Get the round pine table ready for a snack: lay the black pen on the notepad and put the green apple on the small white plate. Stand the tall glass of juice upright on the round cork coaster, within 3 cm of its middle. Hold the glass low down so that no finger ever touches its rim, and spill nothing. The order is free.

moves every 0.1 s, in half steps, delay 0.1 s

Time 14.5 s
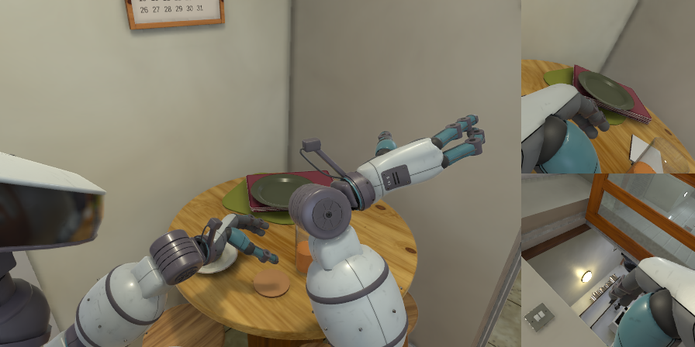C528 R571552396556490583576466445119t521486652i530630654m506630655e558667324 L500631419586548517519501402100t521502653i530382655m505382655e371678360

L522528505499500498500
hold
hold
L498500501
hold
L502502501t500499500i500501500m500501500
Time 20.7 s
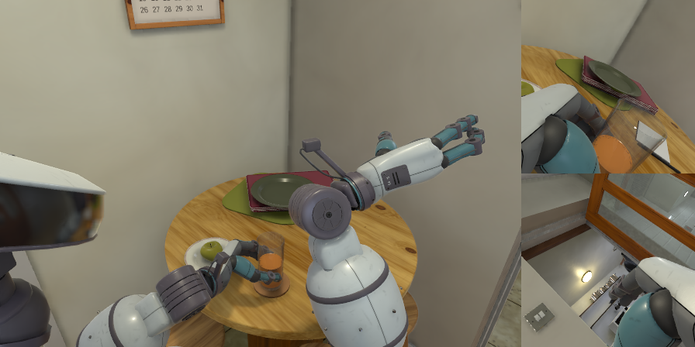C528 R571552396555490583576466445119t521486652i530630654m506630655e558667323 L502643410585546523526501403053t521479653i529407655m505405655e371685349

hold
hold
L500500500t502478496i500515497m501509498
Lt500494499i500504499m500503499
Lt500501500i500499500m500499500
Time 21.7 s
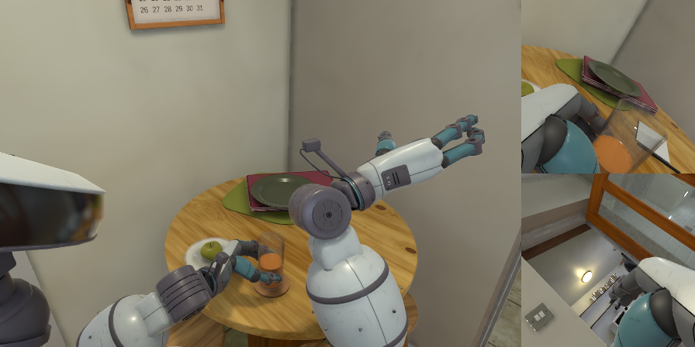C528 R571552396555490583576466445119t521486652i530630654m506630655e558667323 L502643410586546523526500403058t521482653i530404655m505403655e371685349

Li500494500m500495500
Lt500503500
L498500499
L486500495t500503500i500496500m501496500
L471500493t500506500i500493500m501493500
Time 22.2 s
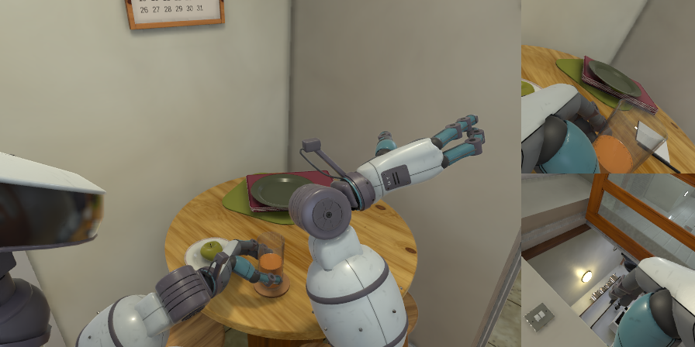C528 R571552396555490583576466445119t521486652i530630654m506630655e558667323 L501643410586546523526500403069t521487653i530398655m505398655e370685349

L451494488t500509500i500490500m500490500e456498489
L437484481t500511500i500489500m500489500e444494490
L431472481t500510500i500491500m500491500e443488494
L437464481e451486500
L453468487e466486505
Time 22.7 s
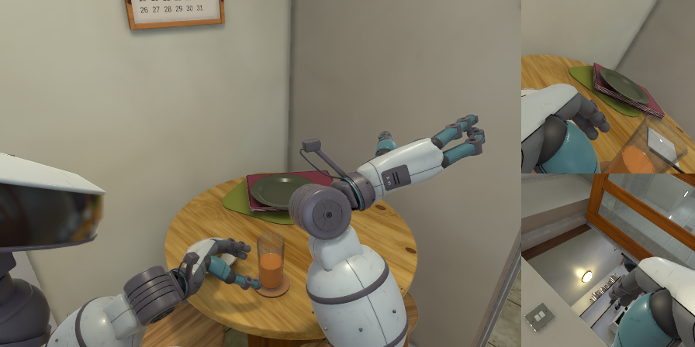C528 R571552396555490583576466445119t521486652i530630654m506630655e558667323 L487638406586546523526500403097t521501653i530383655m506384655e359684347

L471478493e481490505
L489490497e493494504
L498496499
L500500500
hold
hold
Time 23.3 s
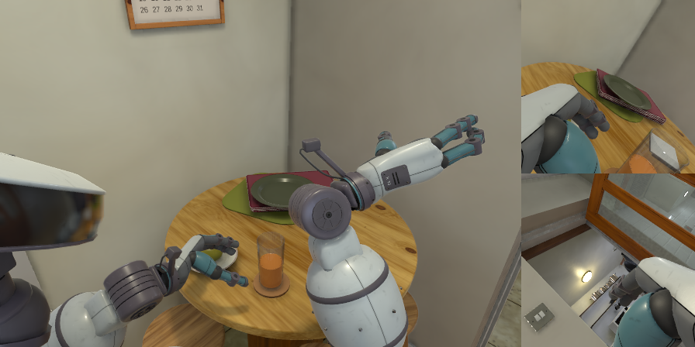C528 R571552396555490583576466445119t521486652i530630654m506630655e558667324 L481634405586546523526500403100t521502653i530383655m506383655e353682347

R502500499
R505498497501500498500
R509496496503502497500
R513494493505504495500
R516492490506504492500
R519490487508504490500
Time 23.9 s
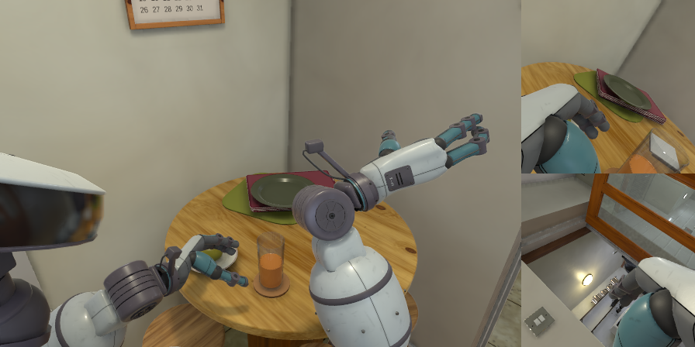C528 R573551395556488582575466444119t521486652i530630654m506630655e559668321 L481635405586546523526500403100t521502653i530383655m506383655e353682347

R521488484509504487500
R522484482509502485500
R524482479510502483500
R524480479511502481500
R522478480511502479500
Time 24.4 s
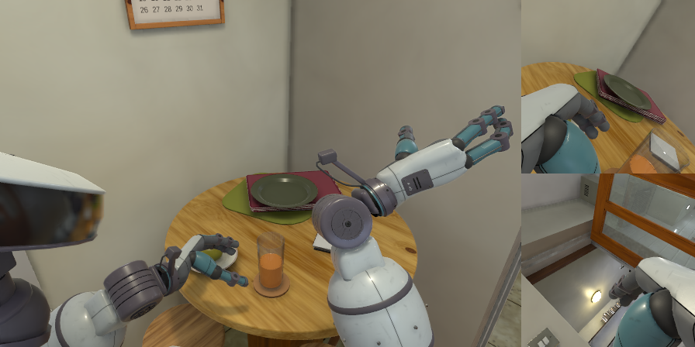C528 R579547391556474579568461438119t521486652i530630654m506630655e566667311 L481635405586546523526500403100t521502653i530383655m506383655e353682347

R518476481510500477500
R513474480509498473500
R510472481509498471500
R504472484506494467500
R497472490504490466500
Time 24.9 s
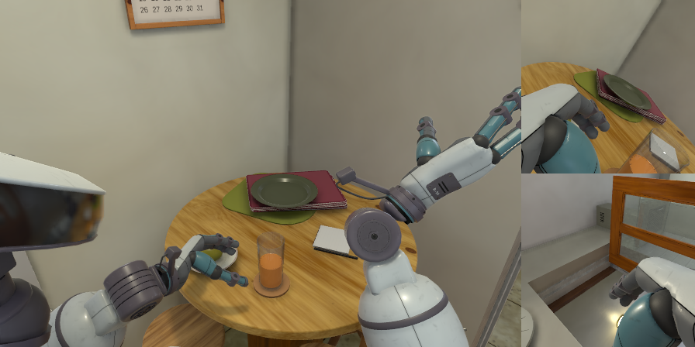C528 R582540386549457576560453435119t521486652i530630654m506630655e574664296 L481635405586546523526500403100t521502653i530383655m506383655e353682347

R492474494501488465500
R487476497499486463500e542460429
R478480504494484462500e543452427
R474484511490480461500e542448429
R468490519484478463500e539444434
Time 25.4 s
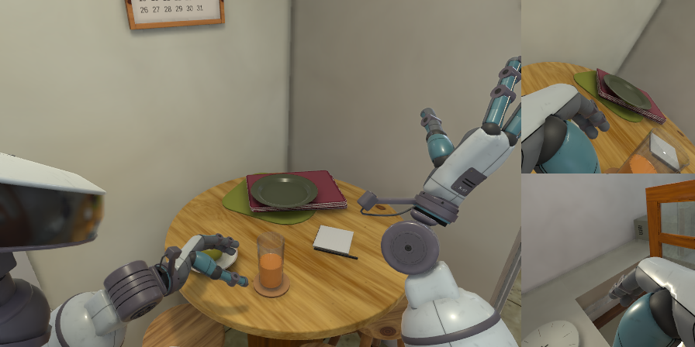C528 R579532384524444579548436440119t521486652i530630654m506630655e585655277 L481635405586546523526500403100t521502653i530383655m506383655e353682347

R465500524480476464500e539438436
R462506528476474465500e538432441
R460516535471474466500e536428447
R459524540465474470500e536422454
R459532542461474471500e533420460
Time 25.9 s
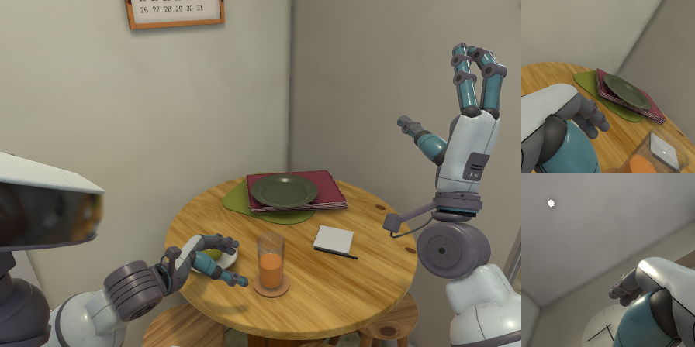C528 R567533392485460591531411466119t521486652i530630654m506630655e595638261 L481634405586546523526500403100t521502653i530383655m506383655e353682347

R462540545458476474500e533416467
R464548546453478477500e529414476
R468554545451482480500e527414483
R472558544450484482500e525414492
R477562545448488484500e523414500
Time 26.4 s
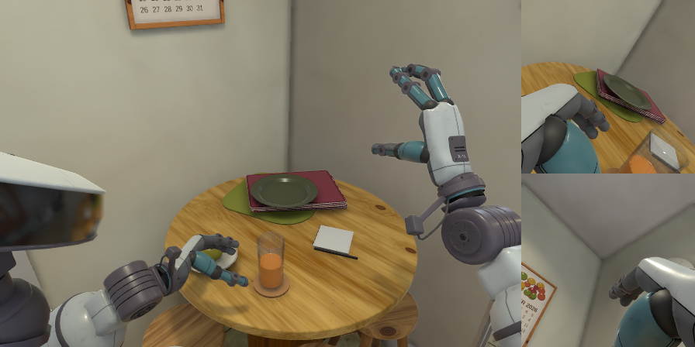C528 R556546404461504592513401509119t521486652i530630654m506630654e603615253 L481634405586546523526500403100t521502653i530383655m506383655e353682347

R482564544447492487500e521416509
R486566541448496489500e519420516
R492566539448500489500e514424523
R495564536450504490500e512428530
R494560534452506492500e511432534
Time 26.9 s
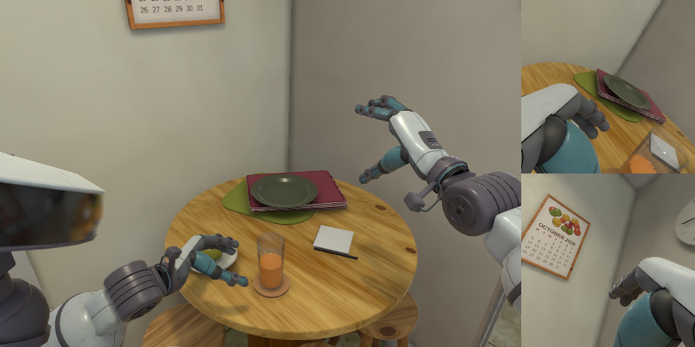C528 R551566415458549576501416555119t521486652i530630654m506630654e608593257 L481634405586546523526500403100t521502653i530383655m506383655e353682347

R498558533455510493500e507436542
R498552533459514494500e504440547
R500550531463516493500e504444548
R499548529466516494500e501452551
R499542529468518496500e499458554
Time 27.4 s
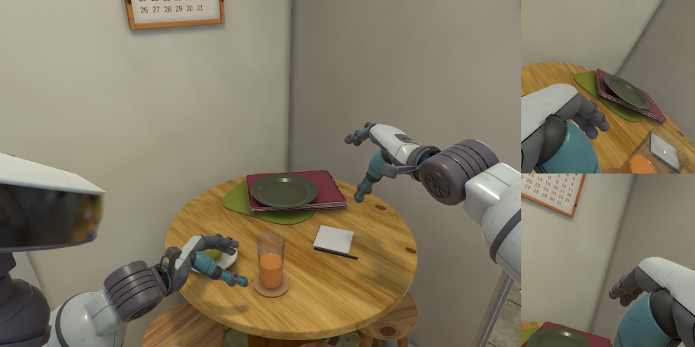C528 R551583423467578554504444583119t521486652i530630654m506630654e610576268 L481635405586546523526500403100t521502653i530383655m506383655e354682347

R499540527472520495500e498468556
R499534527476520494500e497470552
R498532525478518495500e495474553
R496528524483518496500e494478549
R495526522484518496500e494482547
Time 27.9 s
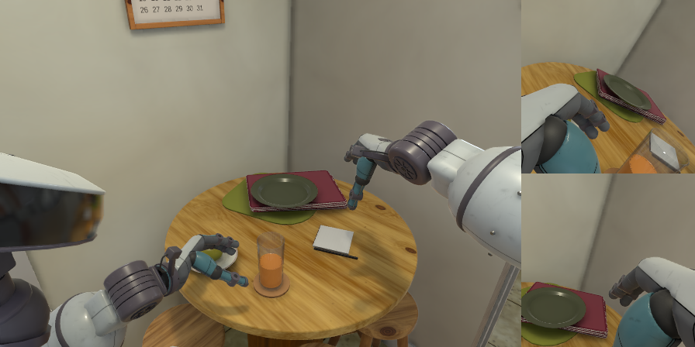C528 R551593430477590537517466593119t521486652i530630654m506630654e609567282 L481635405586546523526500403100t521502653i530383655m506383655e353682347

R495522520486518495500e493484545
R494520518489516497500e493490543
R496518517491514496500e494494539
R498516515491514498500e493492535
R495514512493512498500e493494531
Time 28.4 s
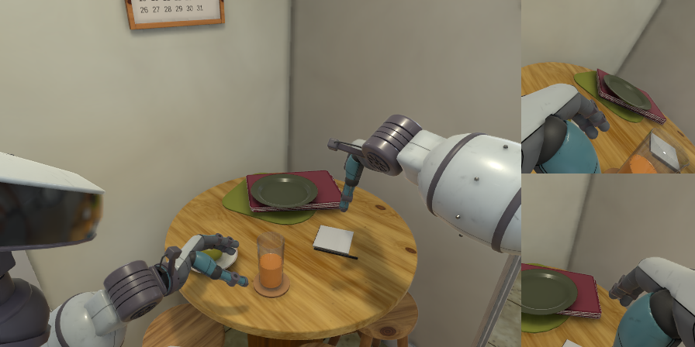C528 R550599435484594529530476593119t521486652i530630654m506630654e608564294 L481634405586546523526500403100t521502653i530383655m506383655e353682347

R494510510495510497500e494498526
R496508509498508499500
R498508507498506499500
R499504504498504499500
R499502502
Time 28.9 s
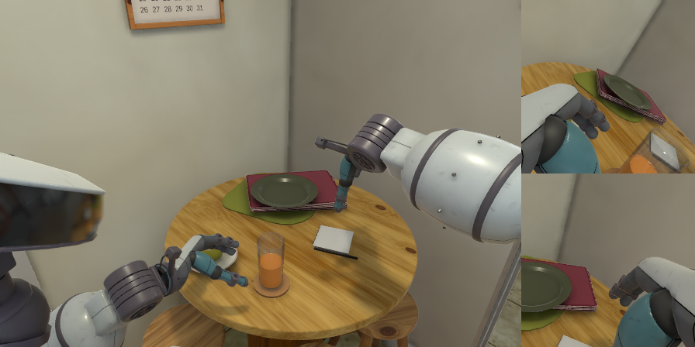C528 R549603438488596526539481590119t521486652i530630654m506630654e606563300 L481635405586546523526500403100t521502653i530383655m506383655e353682347

hold
hold
hold
Ri498500500m500490500
Ri496500500m500464492
Ri493500499m501436468
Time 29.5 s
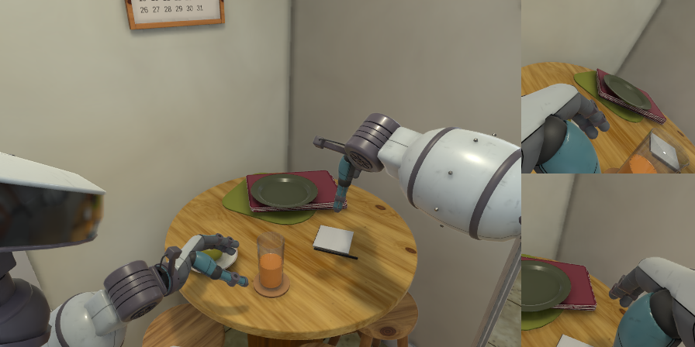C528 R549603438488596525539481590119t521486652i529630653m506624654e606563301 L481635405586546523526500403100t521502653i530383655m506383655e353682347

Ri494500499m502440448
Rm503463449
Rm502487469
Ri499500500
Rm500499496
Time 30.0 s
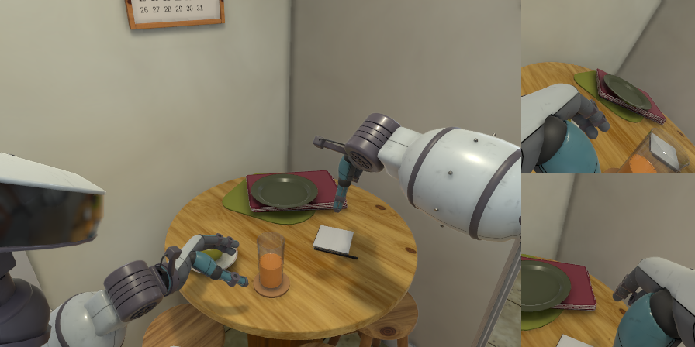C528 R549603438488596525539481590086t521486652i522629653m508556597e606563301 L481635405586546523526500403100t521502653i530383655m506383655e353682347

hold
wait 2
R500510500t500503501i500490502
R500524500t500506501i500487502
R500546500t500509501i500485501
R500566500t500511500i500488500e504522499
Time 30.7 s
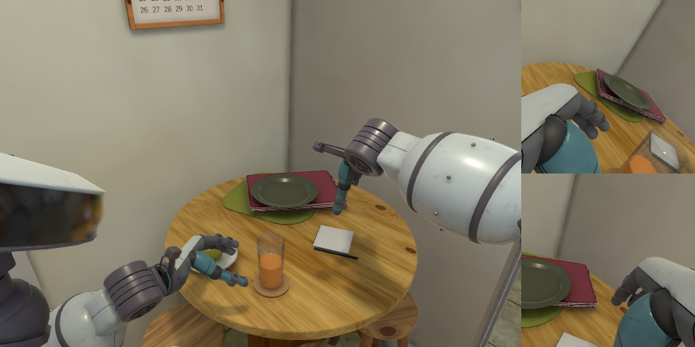C528 R549606438488596525539481590075t522491653i522619655m508555593e606563301 L481635405586546523526500403100t521502653i530383655m506383655e353682347

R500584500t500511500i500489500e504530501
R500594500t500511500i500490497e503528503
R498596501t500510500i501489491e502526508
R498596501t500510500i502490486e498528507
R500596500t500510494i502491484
